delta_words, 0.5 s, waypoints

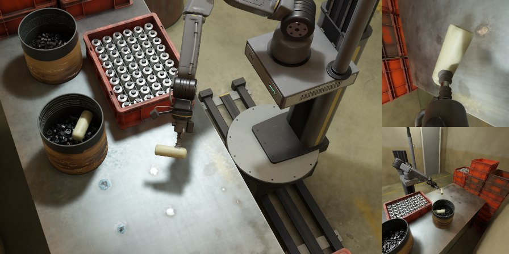R 25 1600 973, -9 70 -71, -41 62 67, 0. Base. Camera 1734, 4 83 55, 100 -4 0

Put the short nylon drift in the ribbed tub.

R left 93 up 92 away 26 tipnear 2 cw 27 tipright 5 B500500500
